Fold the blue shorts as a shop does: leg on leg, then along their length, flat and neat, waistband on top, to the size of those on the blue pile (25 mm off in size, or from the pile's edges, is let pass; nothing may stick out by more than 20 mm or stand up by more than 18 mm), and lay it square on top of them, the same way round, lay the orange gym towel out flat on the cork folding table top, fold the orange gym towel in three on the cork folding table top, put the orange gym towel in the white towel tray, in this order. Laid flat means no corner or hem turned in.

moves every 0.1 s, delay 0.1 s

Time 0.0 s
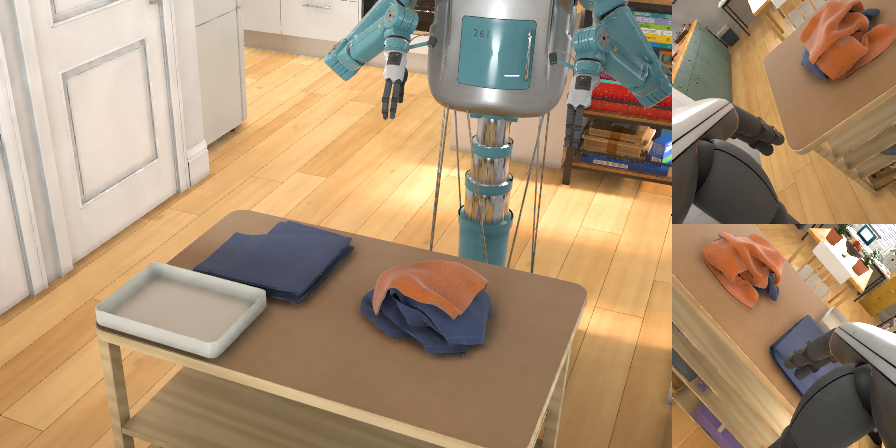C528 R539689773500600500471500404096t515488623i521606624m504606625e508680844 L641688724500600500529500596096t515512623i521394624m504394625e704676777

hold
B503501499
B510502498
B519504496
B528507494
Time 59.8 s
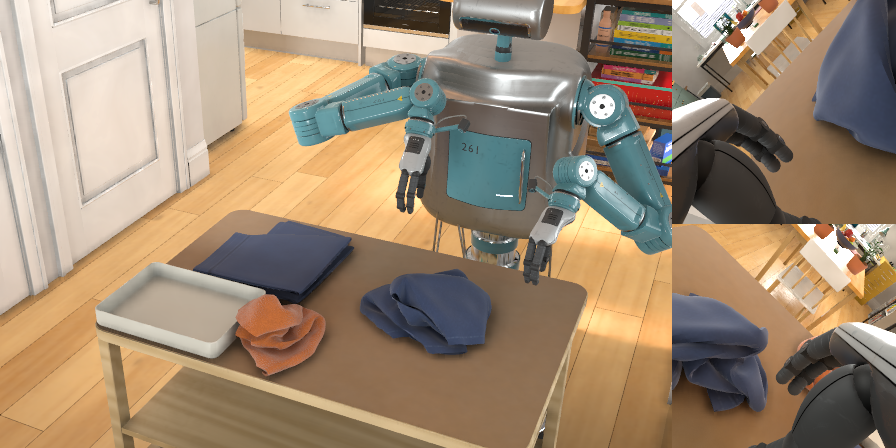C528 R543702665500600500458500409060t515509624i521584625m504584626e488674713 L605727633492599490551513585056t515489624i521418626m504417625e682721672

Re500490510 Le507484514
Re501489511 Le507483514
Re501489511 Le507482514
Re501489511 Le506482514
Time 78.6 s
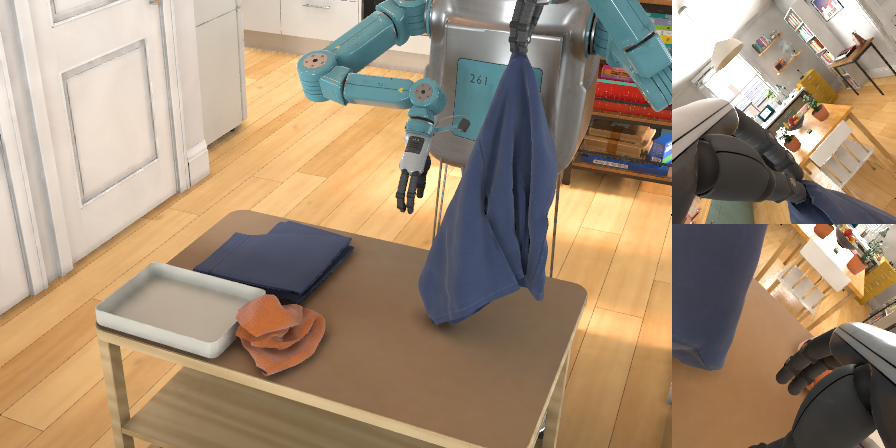C528 R543702665500600500458500409060t515509624i521584625m504584626e492654728 L584607627473590467558543569000t515456626i522442626m504446626e657628644

hold
hold
hold
hold
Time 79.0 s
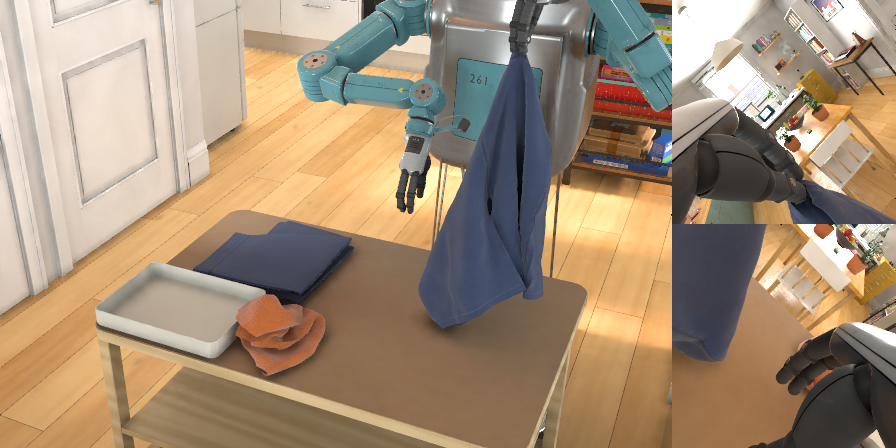C528 R543702665500600500458500409060t515509624i521584625m504584626e492654728 L584607627473590467558543569000t515456626i522442626m504446626e657628644

hold
hold
hold
hold
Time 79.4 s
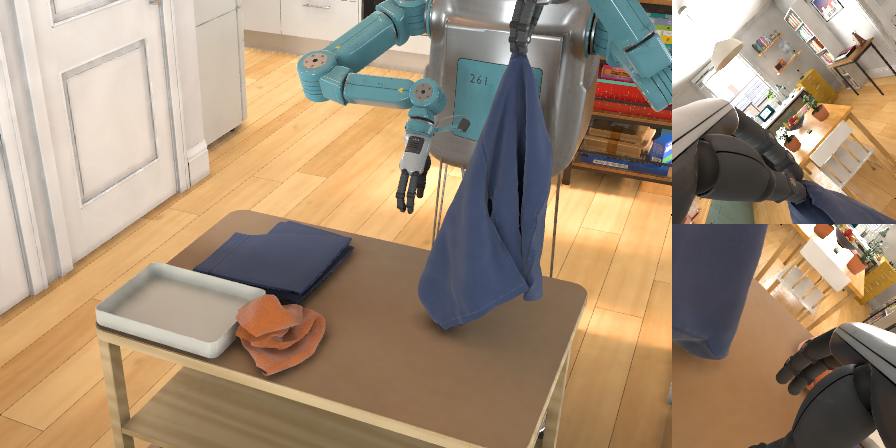C528 R543702665500600500458500409060t515509624i521584625m504584626e492654728 L584607627473590467558543569000t515456626i522442626m504446626e657628644

hold
hold
hold
hold
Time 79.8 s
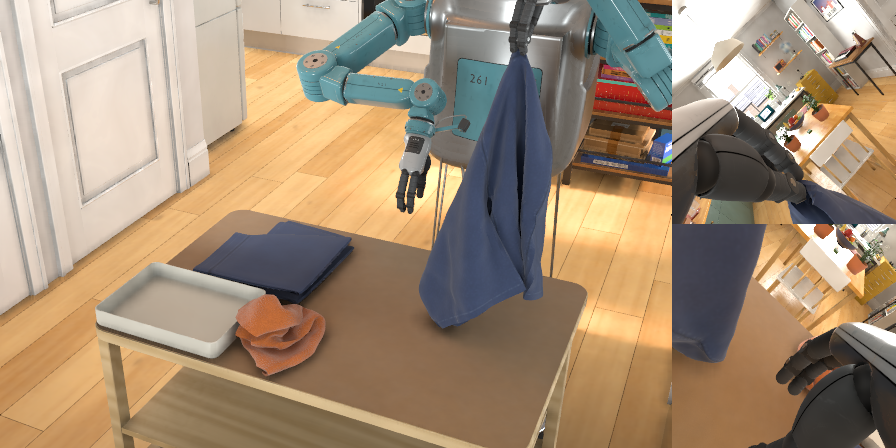C528 R543702665500600500458500409060t515509624i521584625m504584626e492654728 L584607627473590467558543569000t515456626i522442626m504446626e657628644

hold
hold
hold
hold
hold
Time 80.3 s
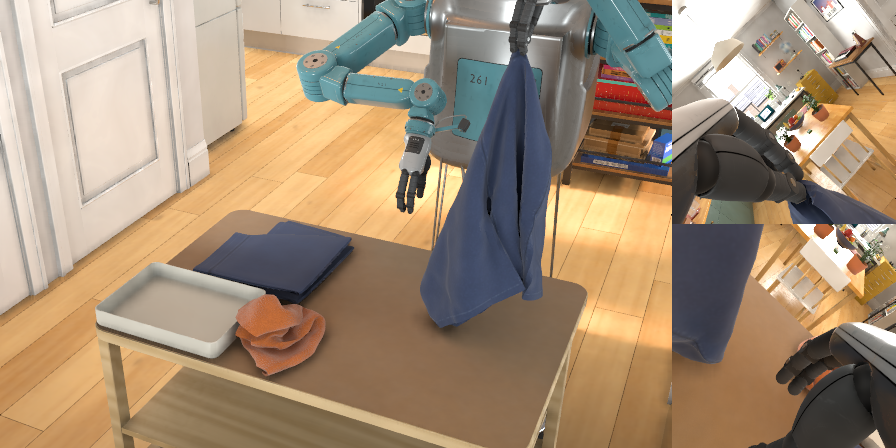C528 R543702665500600500458500409060t515509624i521584625m504584626e492654728 L584607627473590467558543569000t515456626i522442626m504446626e657628644

hold
hold
hold
hold
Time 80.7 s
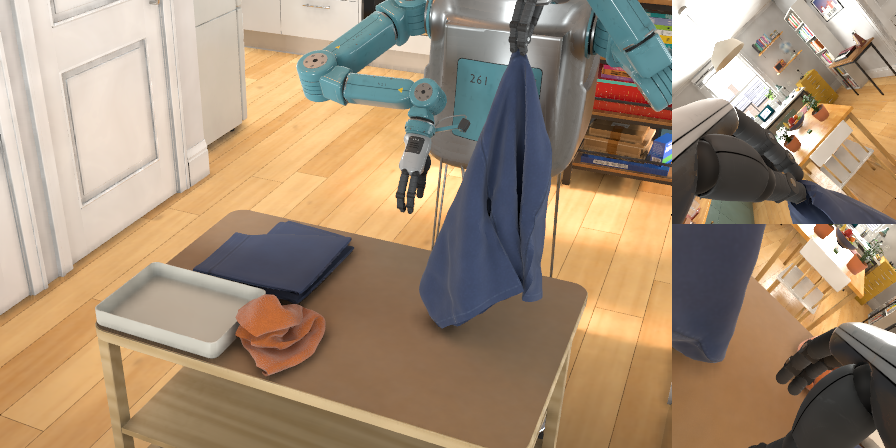C528 R543702665500600500458500409060t515509624i521584625m504584626e492654728 L584607627473590467558543569000t515456626i522442626m504446626e657628644

hold
hold
hold
hold
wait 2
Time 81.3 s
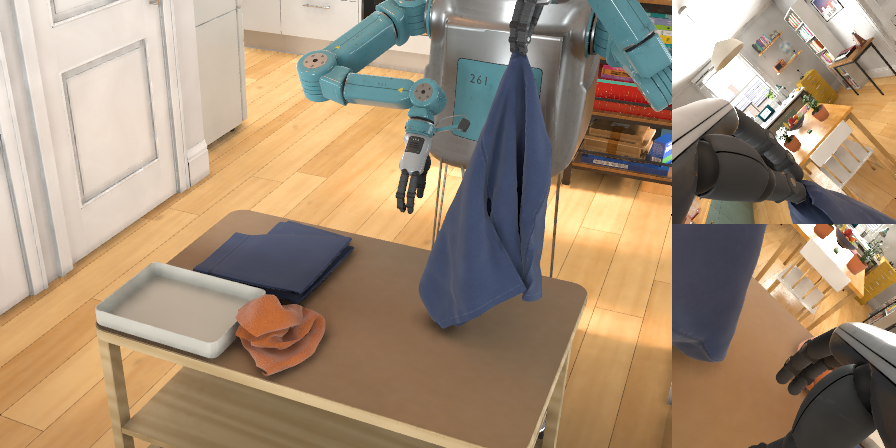C528 R543702665500600500458500409060t515509624i521584625m504584626e492654728 L584607627473590467558543569000t515456626i522442626m504446626e657628644

hold
hold
hold
hold
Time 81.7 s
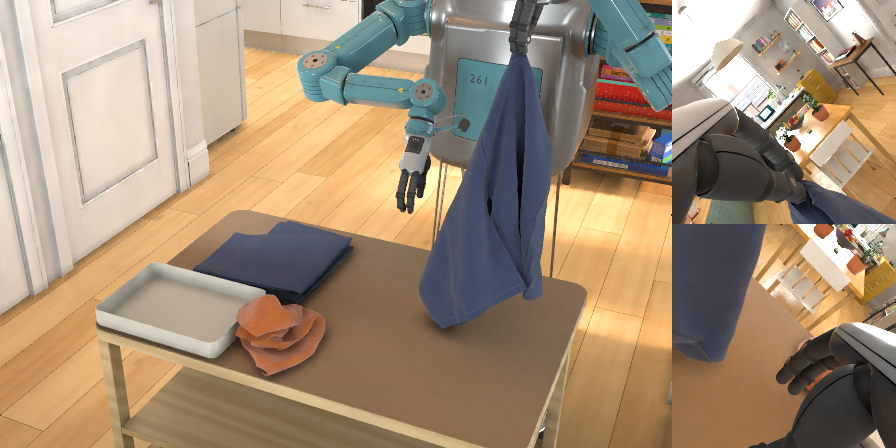C528 R543702665500600500458500409060t515509624i521584625m504584626e492654728 L584607627473590467558543569000t515456626i522442626m504446626e657628644

hold
hold
hold
hold
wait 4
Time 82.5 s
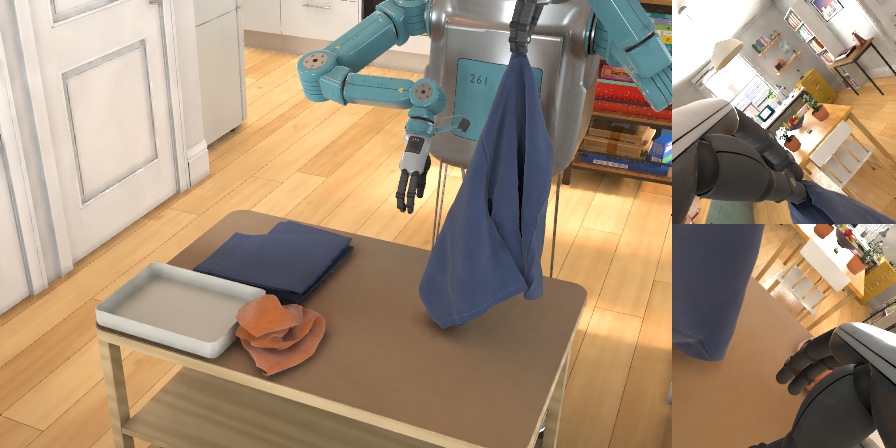C528 R543702665500600500458500409060t515509624i521584625m504584626e492654728 L584607627473590467558543569000t515456626i522442626m504446626e657628644

hold
hold
hold
hold
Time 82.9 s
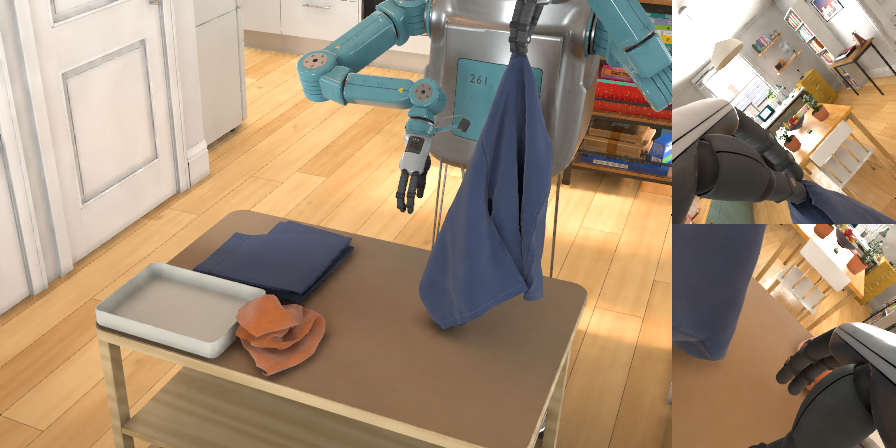C528 R543702665500600500458500409060t515509624i521584625m504584626e492654728 L584607627473590467558543569000t515456626i522442626m504446626e657628644

hold
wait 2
R500500501498499500500
R500499503496497499500
R500499505494495499500
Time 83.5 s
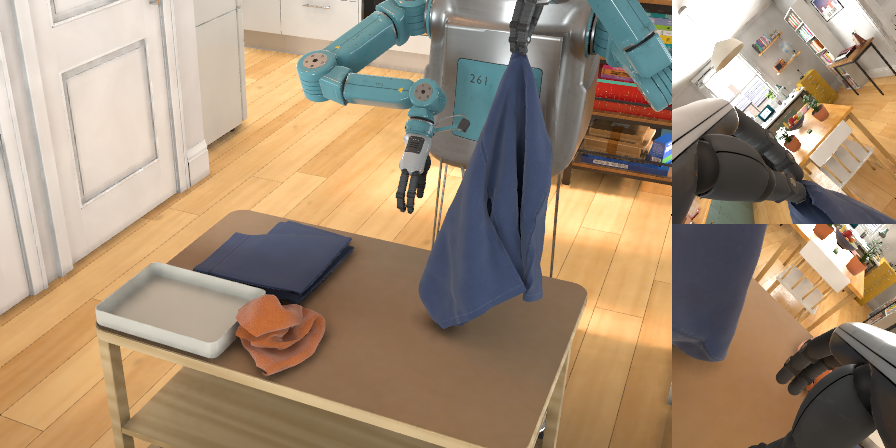C528 R543702665500600499458499409060t515509624i521584625m504584626e492654728 L584607627473590467558543569000t515456626i522442626m504446626e657628644

R500499506493494500500
R500499507490493500500
R500499508488491499500
R499500509487490499500
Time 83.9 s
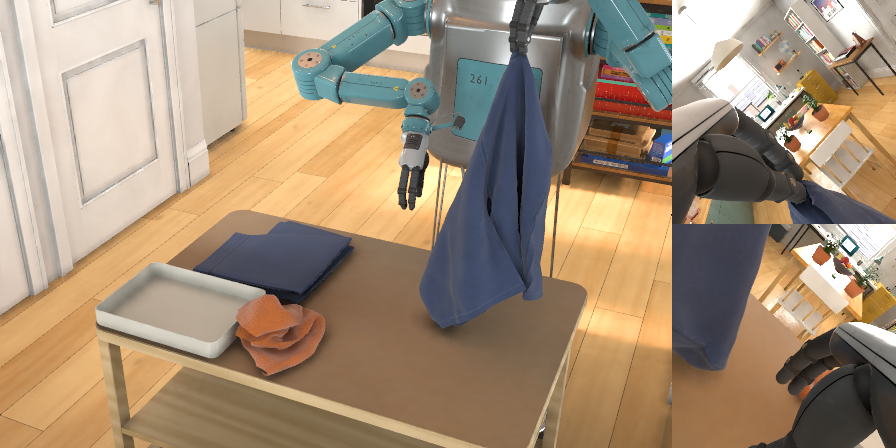C528 R543701666501599488466489407060t515509624i521584625m504584626e488655734 L584607627473590467558543569000t515456626i522442626m504446626e657628644

R499499510487490499500
R500499509488490499500
R500499509488491499500
R499500509487491499500e491499528
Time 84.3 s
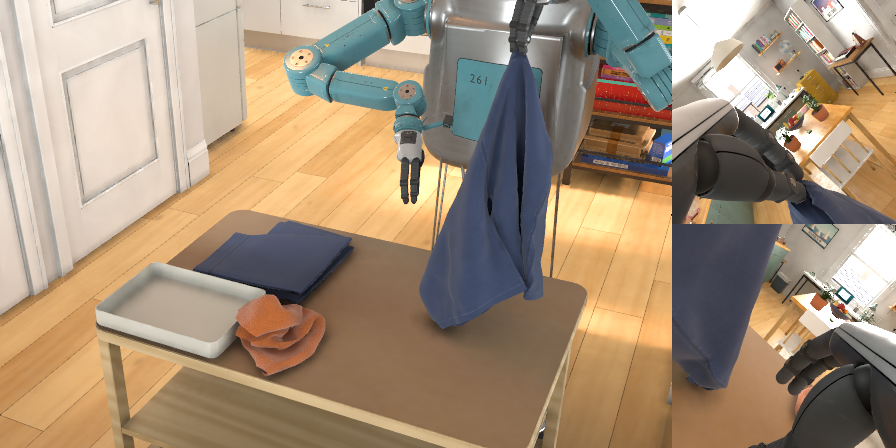C528 R543700670505595471480472406060t515509624i521584625m504584626e483656746 L584607627473590467558543569000t515456626i522442626m504446626e657628644

R499500509487490499500
R499500509487490499500
R500499508487491499500
R499499508487491500500
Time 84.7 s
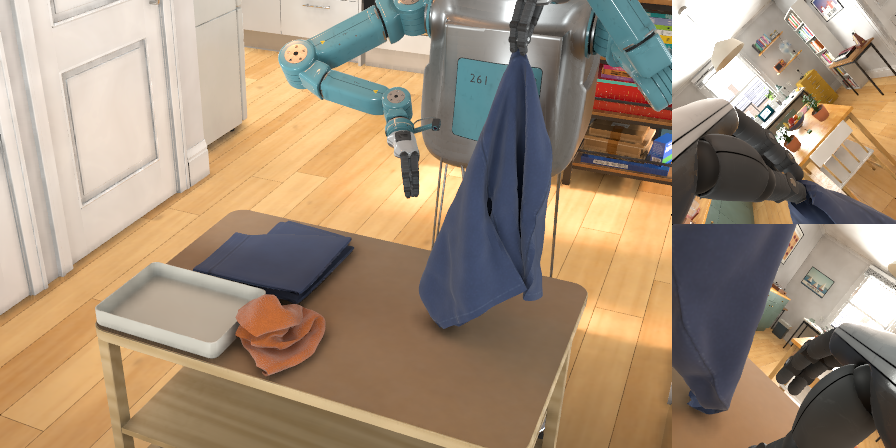C528 R543700673512588454492455411060t515509624i521584625m504584626e480656758 L584607627473590467558543569000t515456626i522442626m504446626e657628644

R499500508487490500500
R499500508487490499500
R498500508487490499500
R498500508488491499500
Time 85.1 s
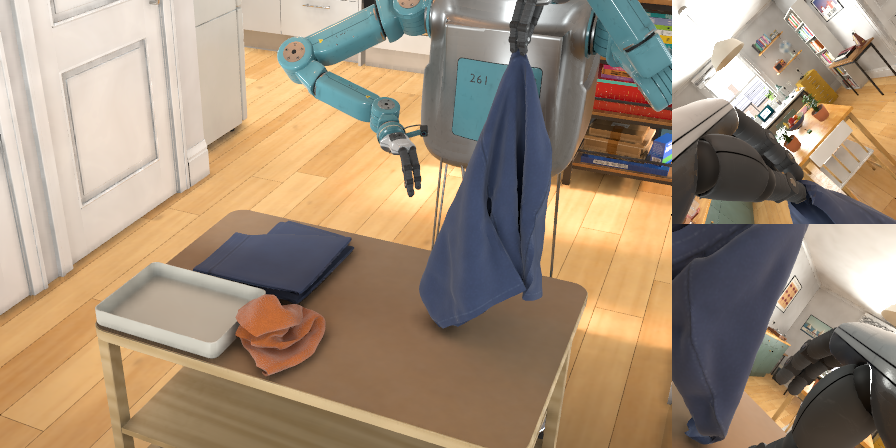C528 R543699676519578440504439421060t515509624i521584625m504584626e479657769 L584607627473590467558543569000t515456625i522442626m504446626e657628644

R499500508488491499500
R499500508487490499500
R499500508487490500500
R499500507487491500500
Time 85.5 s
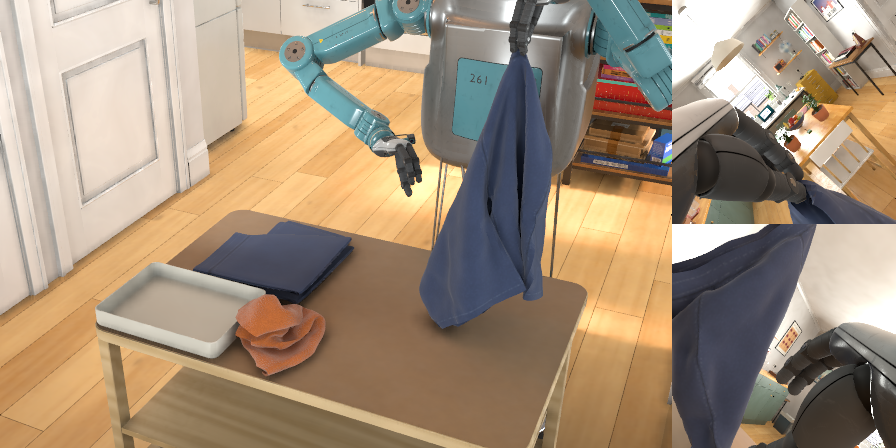C528 R543699679530564430514424437060t515509624i521584625m504584626e480659779 L584607627473590467558543569000t515456625i522442626m504446626e657628644

R499500507487491499500
R500500507489491499500
R501499506491492499500
R501499504493494500500
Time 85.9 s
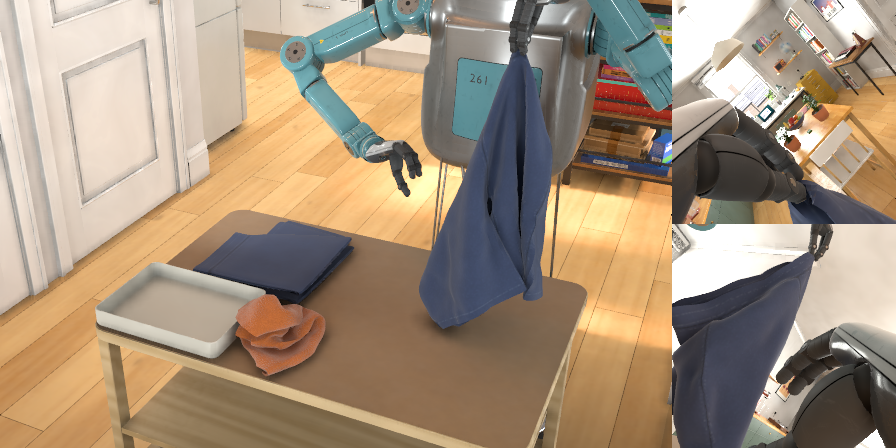C528 R543699682539553425521415451060t515509624i521584625m504584626e480659779 L584607627473590467558543569000t515456625i522442626m504446626e657628644

R500500502495496500500
R499500501497498500500
hold
hold
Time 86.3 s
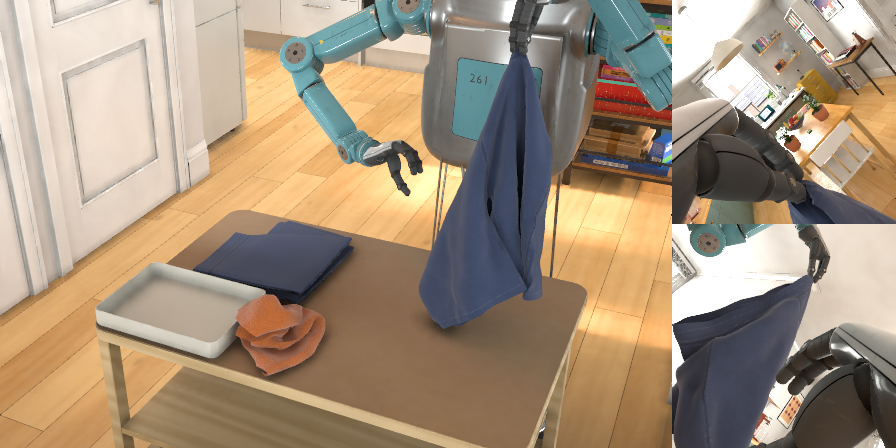C528 R543698683544547423523412459060t515509624i521584625m504584626e480659777 L584607627473590467558543569000t515456625i522442626m504446626e657628644

L500499500500498500500
L501499499500497500500e504494500
L501498498500495500500e505490500
L502498497500494500500e505490500
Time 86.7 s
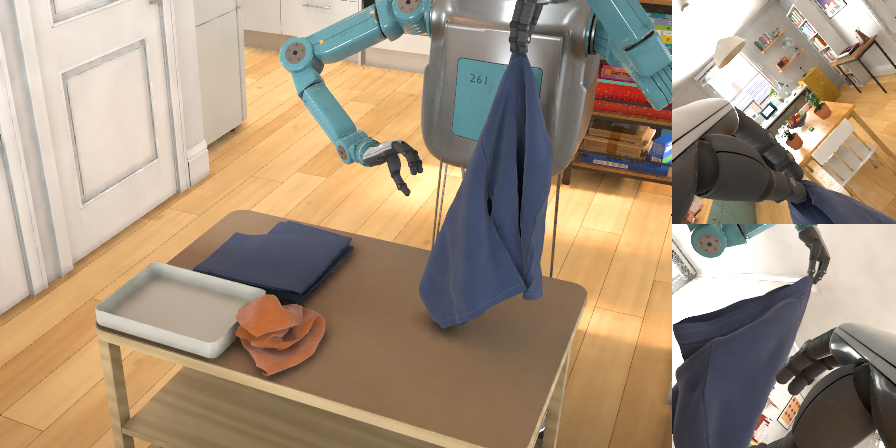C528 R543698683544547423523412459060t515509624i521584625m504584626e480659777 L584606626474590466556543571000t515456625i522442626m504446626e658626644

L502497496500492500500e504488500
L502497495500491500500e505484501
L502497495500490500500e504481502
L502497496500490501500e506482502
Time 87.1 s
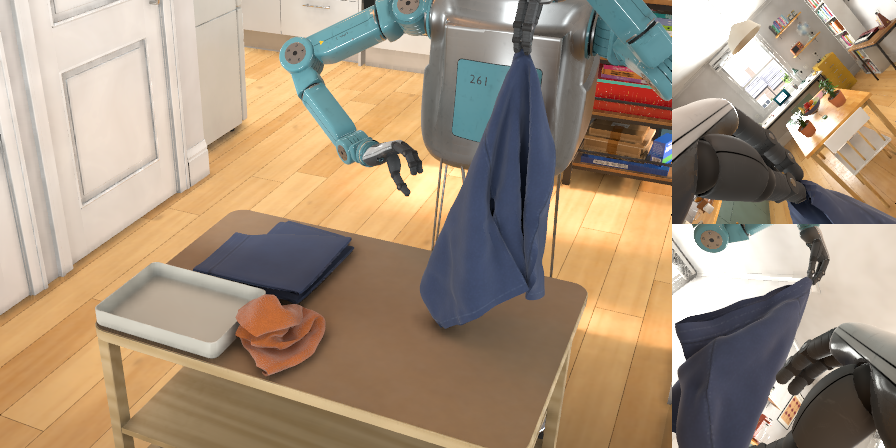C528 R543698683544547423523412459060t515509624i521584625m504584626e480659777 L585606625478590464548543576000t515456625i522442626m504446626e659622644

L502498496500490501500e504483502
L502497495500490500500e502482503
L502497495500490500500e500480504
L502497495500490500500e500481504
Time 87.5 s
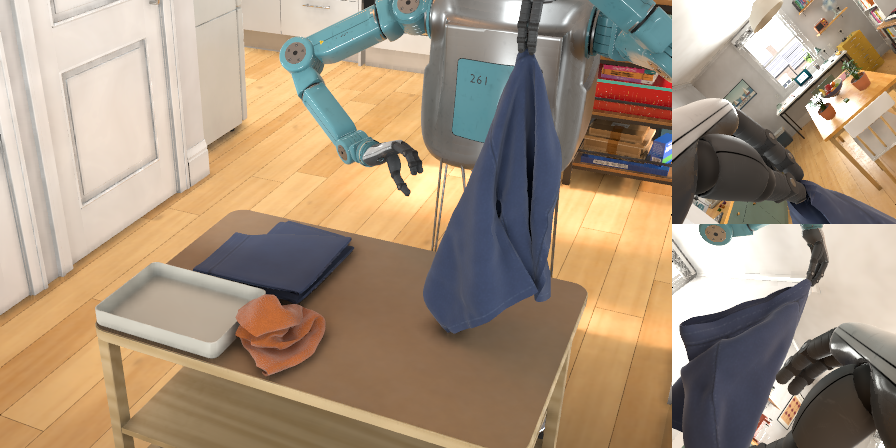C528 R543698683544547423523412459060t515509624i521584625m504584626e480659777 L586605622484590460535543583000t515456625i522442626m504446626e661612646

L502498495500490500500e499483504
L502497495500490500500e498481505
L502497495500490500500e498483505
L502496495500489500500e497483505
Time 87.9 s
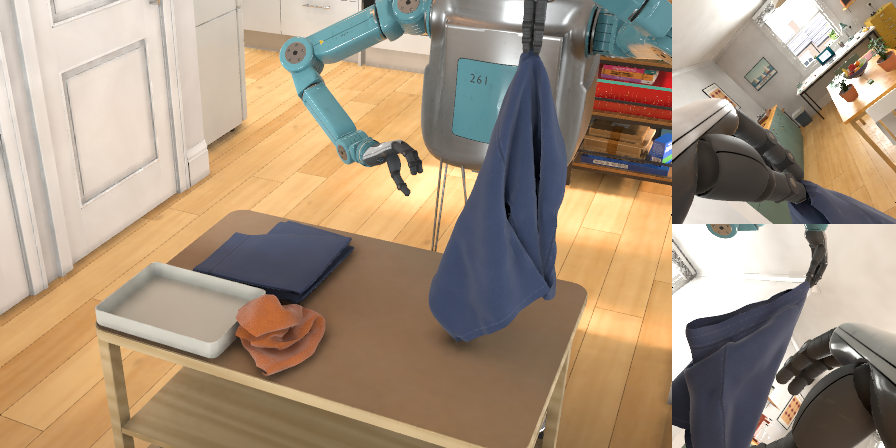C528 R543698683544547423523412459060t515509624i521584625m504584626e480659777 L587604620489591459524543587000t515456625i522442626m504446626e661606647

L502498496500489500500e496482506
L502497496499490500500e496483506
L502497495500490500500e496485506
L502497494500490500500e495484507
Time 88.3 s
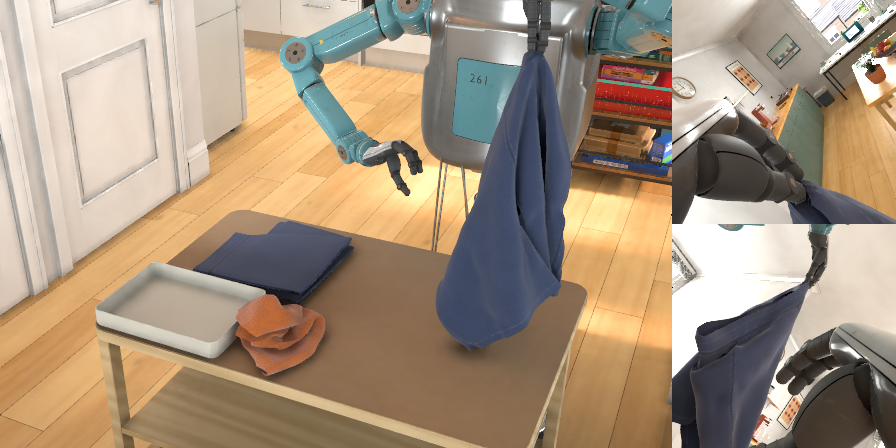C528 R543698683544547423523412459060t515509624i521584625m504584626e480659777 L588603618496590457508543590000t515456625i522442626m504446626e658598650

L502497495500490500500e494483508
L502497495500490500500e494484508
L502497495500490500500e493484508
L501497495499490500500e492485508
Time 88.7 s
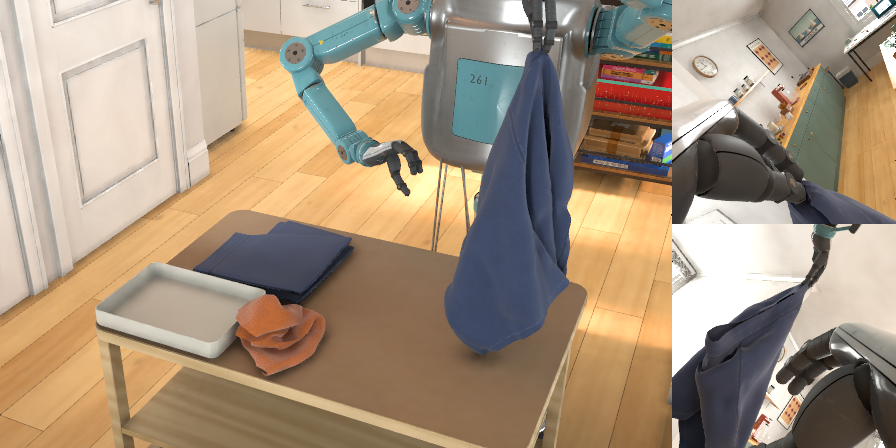C528 R543698683544547423523412459060t515509624i521584625m504584626e480659777 L589602615502591458496542590000t515456625i522442626m504446626e657593652

L502497495499490500500e491486508
L502497495500490500500e491487509
L502497495500490500500e490486510
L502497495500490500500e489487510
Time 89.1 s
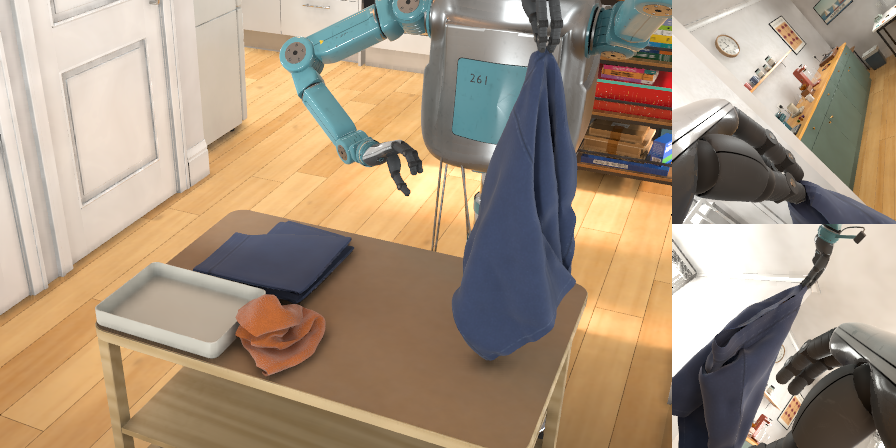C528 R543698683544547423523412459060t515509624i521584625m504584626e480659777 L590602613508590458482543589000t515456625i522442626m504446626e653587656

L502497495500490500500e489488510
L502497495500490500500e488489509
L501497496500491500500e489491508
L501498496500493500500e490493507
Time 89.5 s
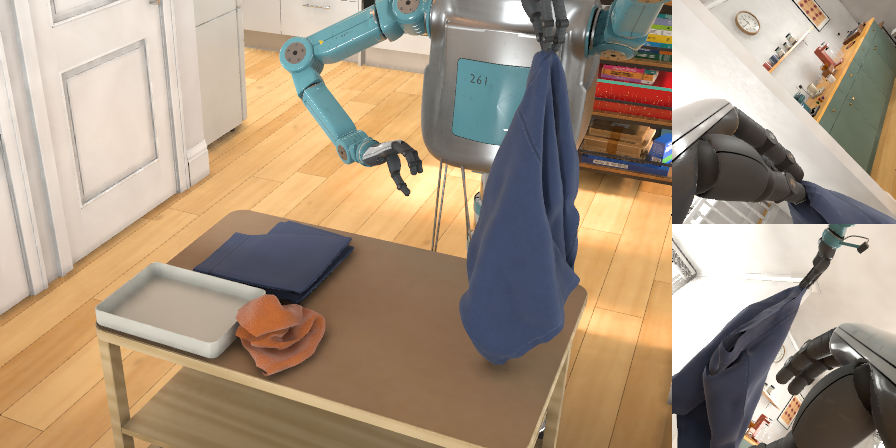C528 R543698683544547423523412459060t515509624i521584625m504584626e480659777 L591601611514591460470542585000t515456625i522442626m504446626e648582660

L501499497499495500500e493495506
L501498498499496500500
hold
hold
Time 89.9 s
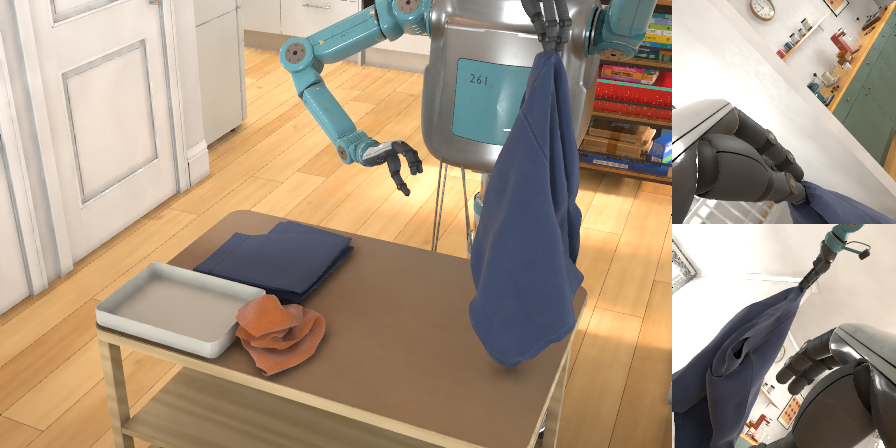C528 R543698683544547423523412459060t515509624i521584625m504584626e480659777 L592600609518590461462543582000t514456625i522442626m504446626e645579662

L500500500500500500500
hold
hold
hold
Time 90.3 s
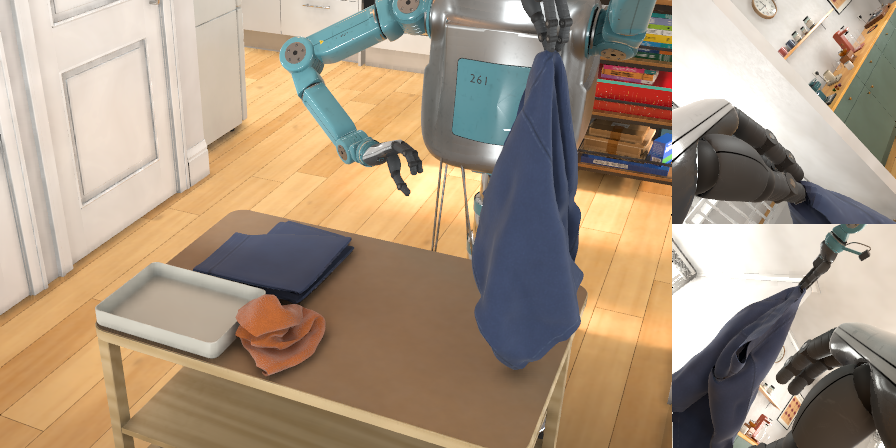C528 R543698683544547423523412459060t515509624i521584625m504584626e480659777 L592600609518590461462543582000t514456625i522442626m504446626e645579662

hold
hold
hold
hold
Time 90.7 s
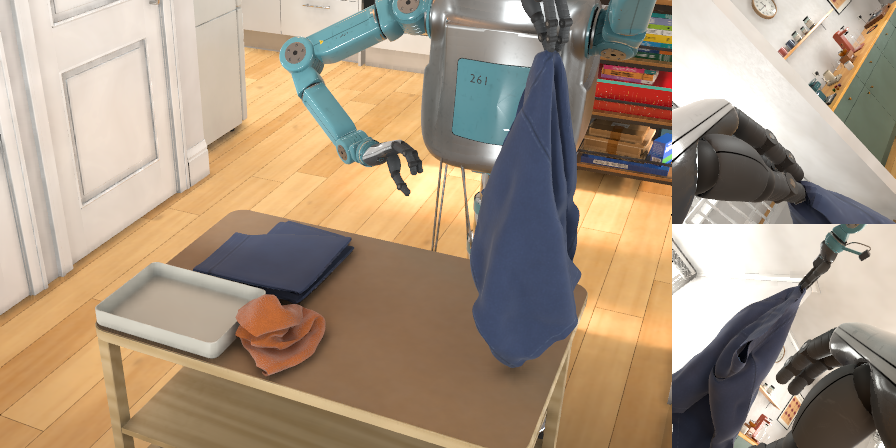C528 R543698683544547423523412459060t515509624i521584625m504584626e480659777 L592600609518590461462543582000t514456625i522442626m504446626e645580662

hold
hold
hold
hold
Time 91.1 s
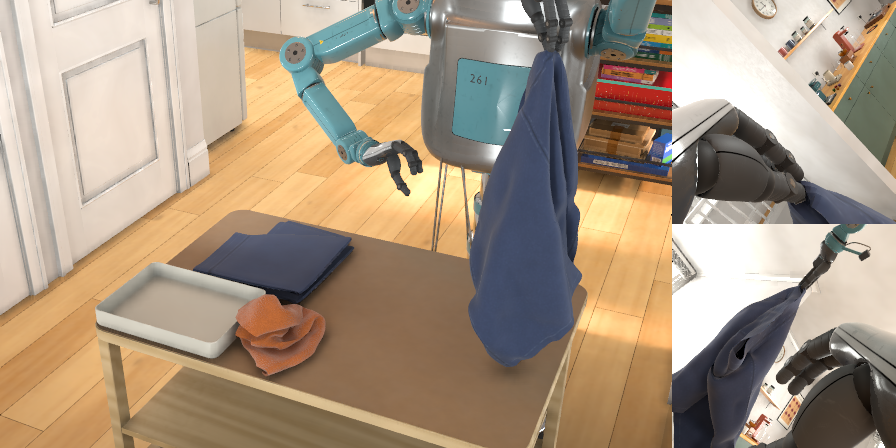C528 R543698683544547423523412459060t515509624i521584625m504584626e480659777 L592600609518590461462543582000t514456625i522442626m504446626e645580662

hold
hold
hold
hold
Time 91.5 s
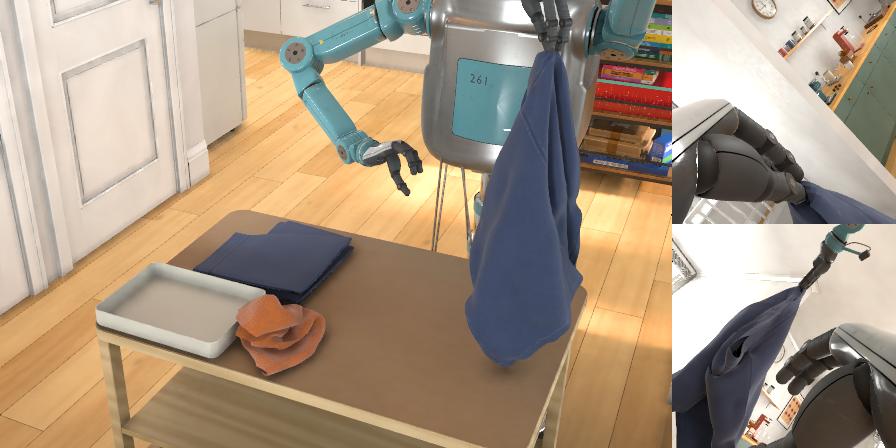C528 R543698683544547423523412459060t515509624i521584625m504584626e480659777 L592600609518590461462543582000t514456625i522442626m504446626e645580662

hold
hold
hold
hold
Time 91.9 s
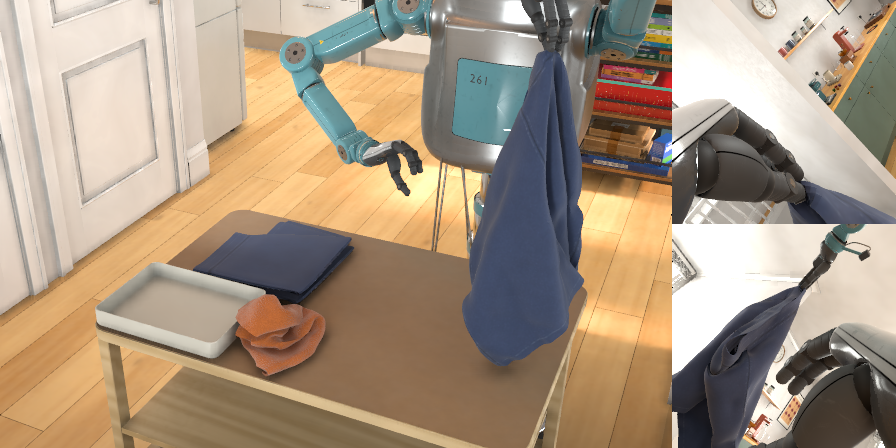C528 R543698683544547423523412459060t515509624i521584625m504584626e480659777 L592600609518590461462543582000t514456625i522442626m504446626e645580662

hold
hold
hold
hold
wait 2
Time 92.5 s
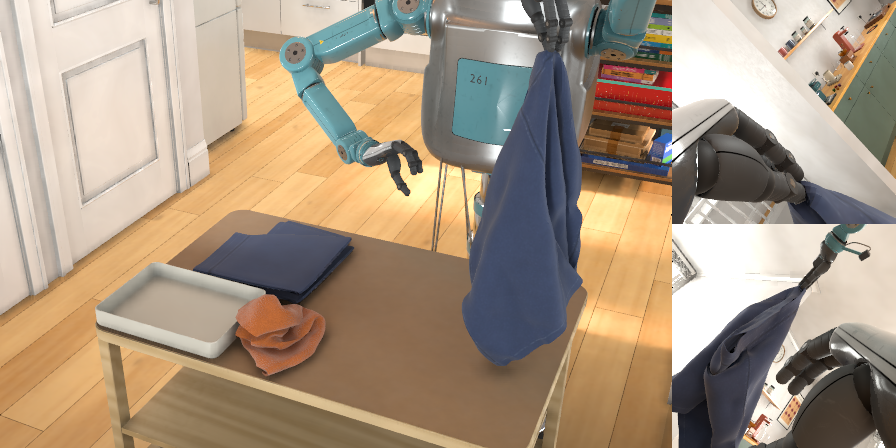C528 R543698683544547423523412459060t515509624i521584625m504584626e480659777 L592600609518590461462543582000t514456625i522442626m504446626e645580662

hold
hold
hold
hold
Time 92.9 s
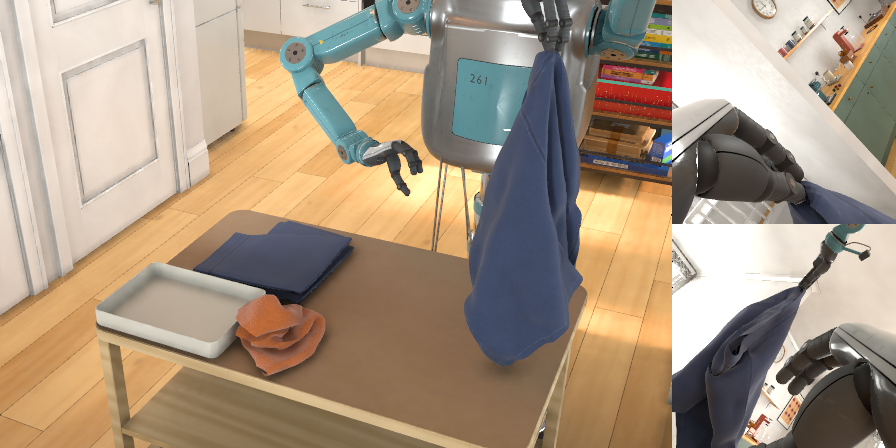C528 R543698683544547423523412459060t515509624i521584625m504584626e480659777 L592600609518590461462543582000t514456625i522442626m504446626e645580662

hold
hold
hold
hold
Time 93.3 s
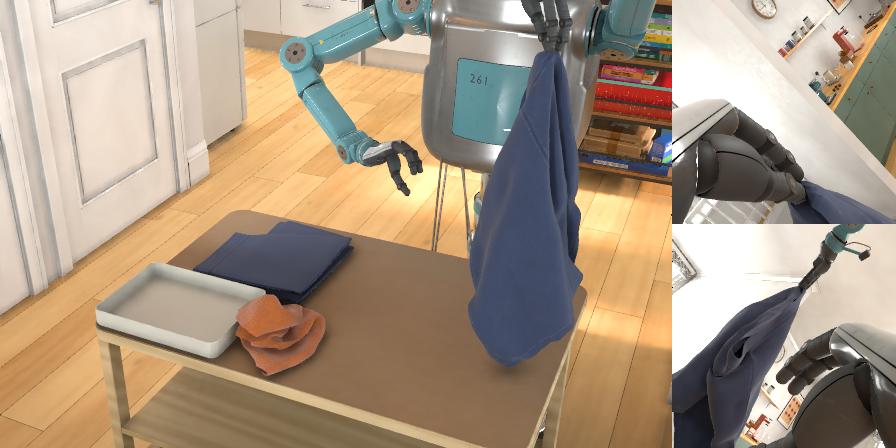C528 R543698683544547423523412459060t515509624i521584625m504584626e480659777 L592600609518590461462543582000t514456625i522442626m504446626e645580662

hold
hold
hold
hold
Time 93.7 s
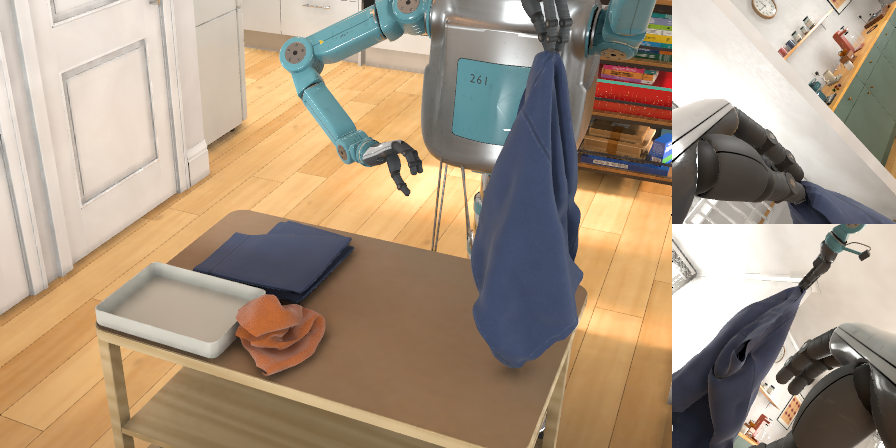C528 R543698683544547423523412459060t515509624i521584625m504584626e480659777 L592600609518590461462543582000t514456625i522442626m504446626e645580662

hold
hold
hold
hold
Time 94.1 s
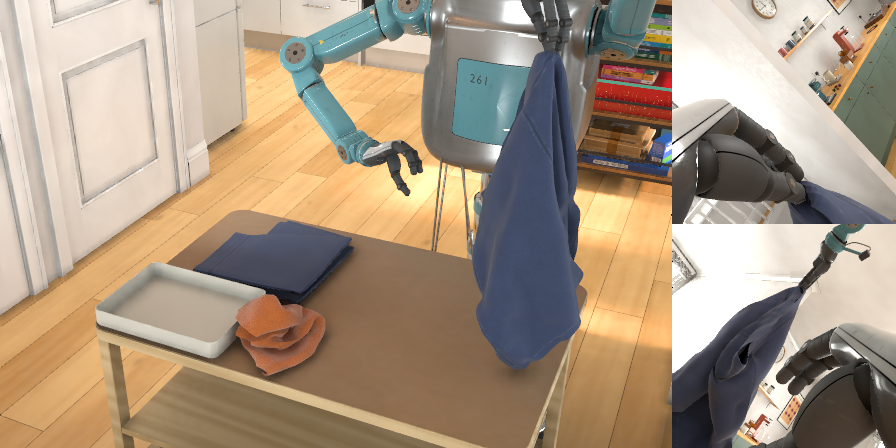C528 R543698683544547423523412459060t515509624i521584625m504584626e480659777 L592600609518590461462543582000t514456625i522442626m504446626e645580662

hold
R502499499501501498500t500502500i500497500m500498500
R503498497502502496500t500505500i500494500m500495500
R505496494503503494500m500495500
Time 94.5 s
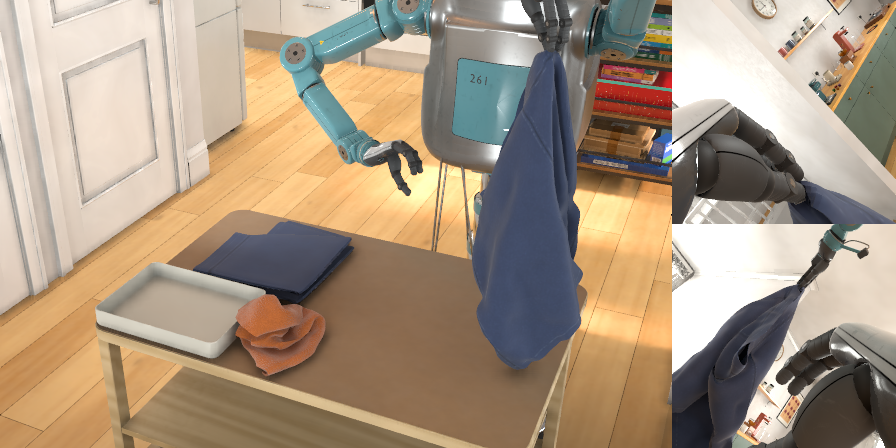C528 R543698682544547423521412458058t515510624i521583625m504583626e480659777 L592600609518590461462543582000t514456625i522442626m504446626e645580662

R506495492504505491500t500505500i500495500m500495500
R507493491505506489500t500504500m500496500
R508493490506507488500t500502500i500499500m500499500
R509492488506507487500t500506499i500496500m500498499
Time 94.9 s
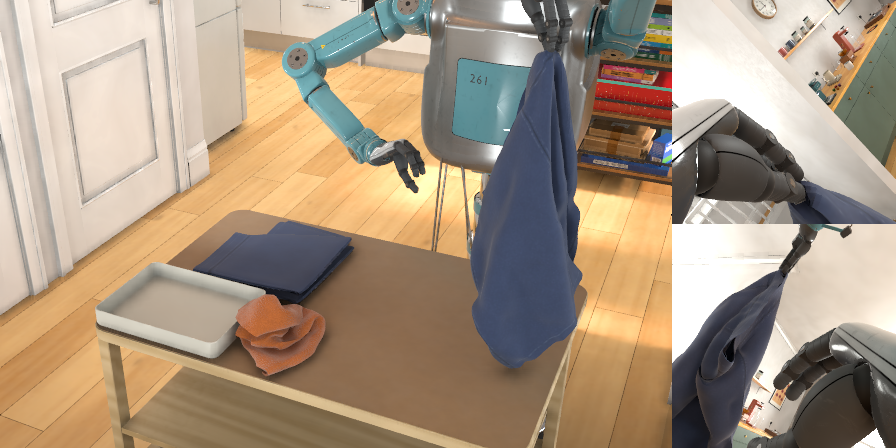C528 R546695679545546423506413452046t515516624i521577625m504577626e482663776 L592600609518590461462543582000t514456625i522442626m504446626e645580662

R510492488506508486500t501500500i500500501m500499500
R510492488506508486500t500505500i500497500m500497500e507512492
R509493489506508487500t500499500i500501500m499500500
R509493489506507487500m500501500
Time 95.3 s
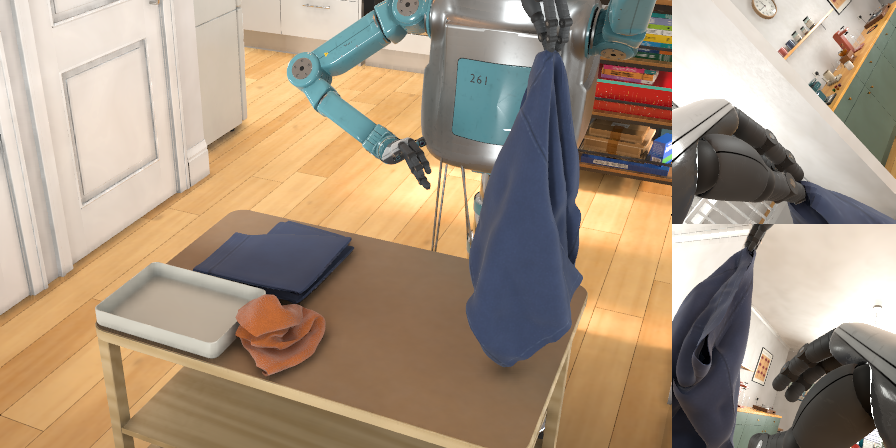C528 R550692674545544422483419444041t515519624i521575625m504575625e485668774 L592600609518590461462543582000t514456625i522442626m504446626e645579662

R509493489506507487500t500498500
R509492488506508487500
R509492488507508487500
R509492488507507487500
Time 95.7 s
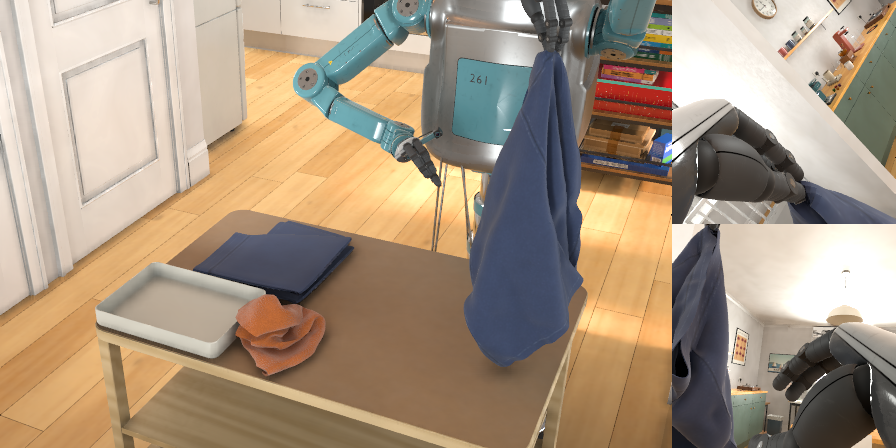C528 R554689668545542421459431440044t515517624i521576625m504576625e490675768 L592600609518590461462543582000t514456625i522442626m504446626e645579662

R509492488506507487500
R509492488506508487500
R509492489506508487500
R509492489506507487500
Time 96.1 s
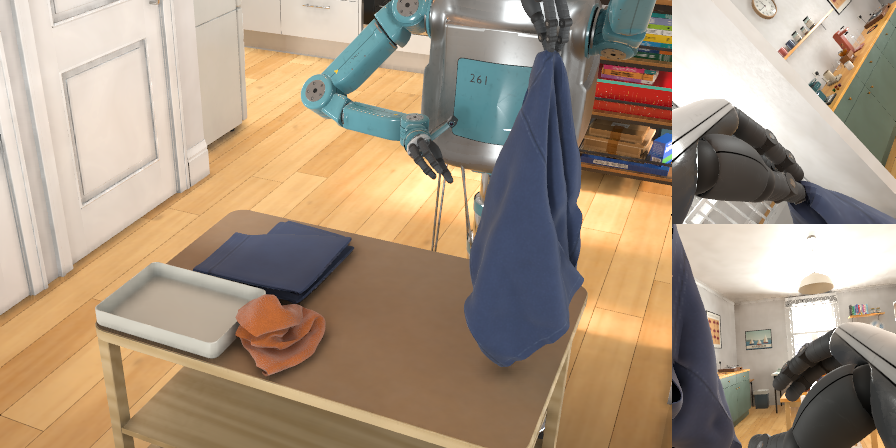C528 R558686663545541420443445439044t515517624i521576625m504576625e494679764 L592600609518590461462543582000t514456625i522442626m504446626e645579662

R509492488506507486500e515510480
R510492488506508486500
R510493488507508487500
R510493489507507487500
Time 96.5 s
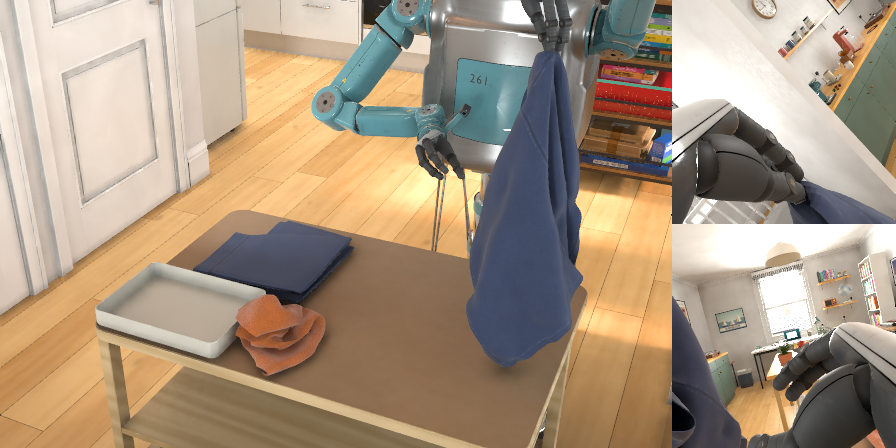C528 R562682658544539419427464442044t515517624i521576625m504576625e501684756 L592600609518590461462543582000t514456625i522442626m504446626e645579662

R509492489506507487500
R509492489506508487500
R509493489507508487500
R508493490506506489500e520504482
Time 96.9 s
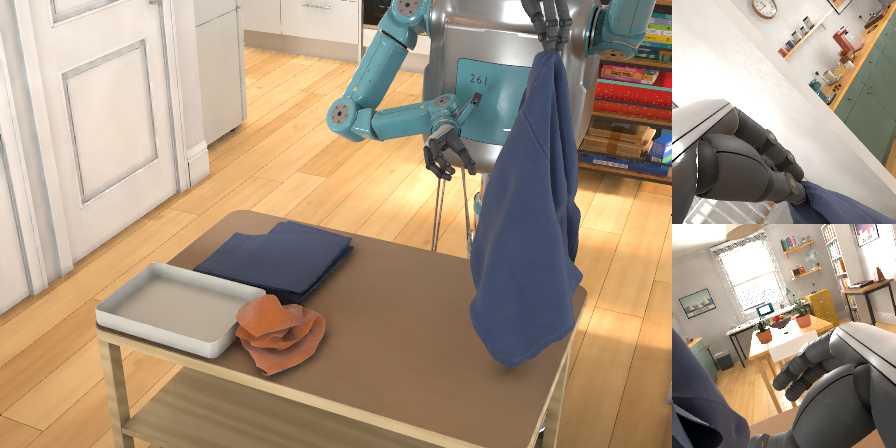C528 R566679653543538418415487449044t515517624i521576625m504576625e513689746 L592600609518590461462543582000t514456625i522442626m504446626e645579662

R507494492504505491500e516501484
R505496494503504493500
R503497495502503495500
R501498497501502497500
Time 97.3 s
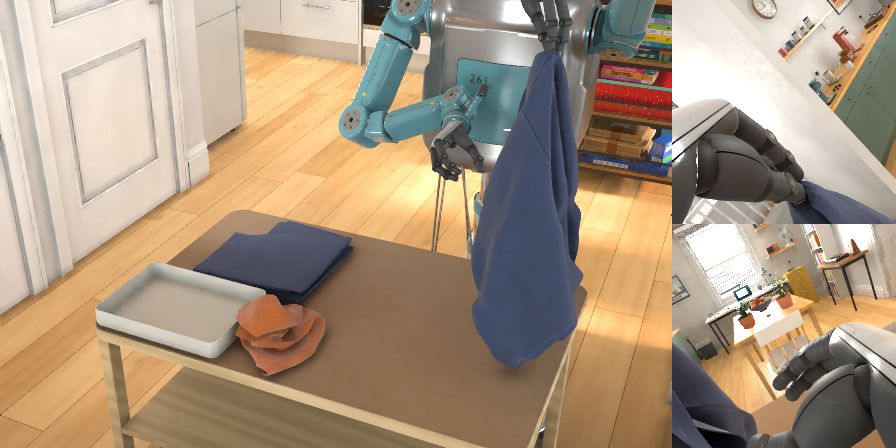C528 R568677650542538418411499454044t515517624i521576625m504576625e518690742 L592600609518590461462543582000t514456625i522442626m504446626e645579662

R501499499
hold
hold
hold
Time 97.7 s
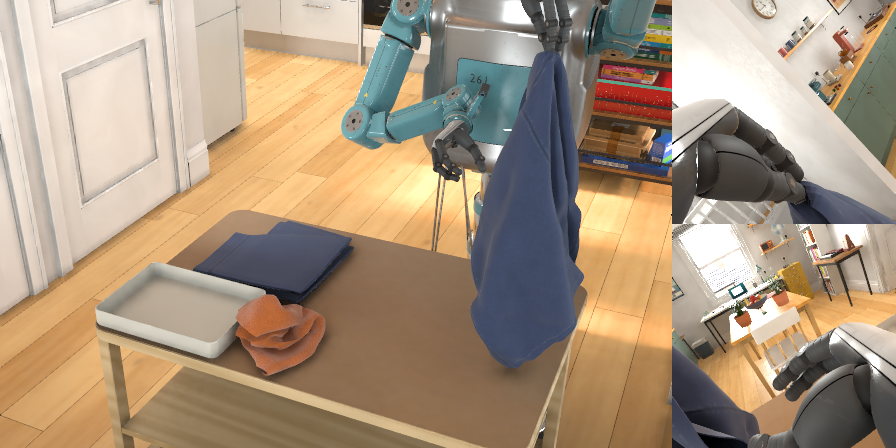C528 R568677649542538417411500455044t515517624i521576625m504576625e519690741 L592600609518590461462543582000t514456625i522442626m504446626e645579662

hold
hold
hold
hold
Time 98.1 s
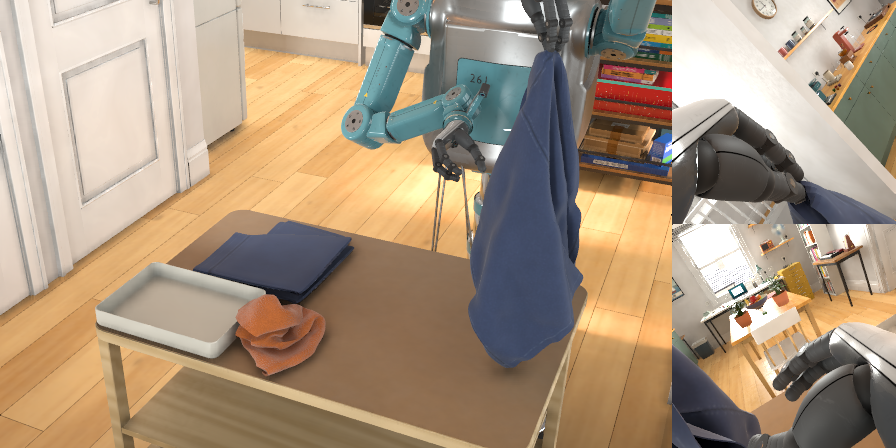C528 R568677649542538417411500455044t515517624i521576625m504576625e519690741 L592600609518590461462543582000t514456625i522442626m504446626e645579662

hold
hold
hold
hold
